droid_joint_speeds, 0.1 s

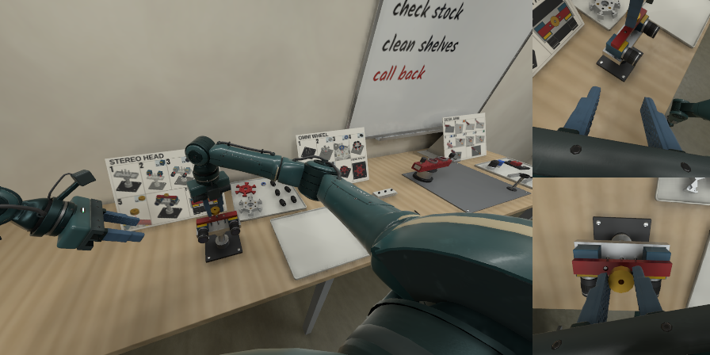R joints 74 24 -69 77 72 -100 -131, 540 -127 187, 0 0 -100, 1 -100 0, 28. L joints 51 27 -35 94 -100 89 -37, 515 71 249, 9 -66 -75, -99 -13 0, 50. Torso joints 448. Base. Camera 104 -47 594, 70 -44 -56, -53 -85 0

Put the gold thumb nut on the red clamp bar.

[-0.05, 0.02, -0.01, 0.01, -0.03, 0.05, -0.01, 0.99, 0.00, 0.00, 0.00, 0.00, 0.00, 0.00, 0.00, 0.54, 0.000, 0.000, 0.000, 0.00]
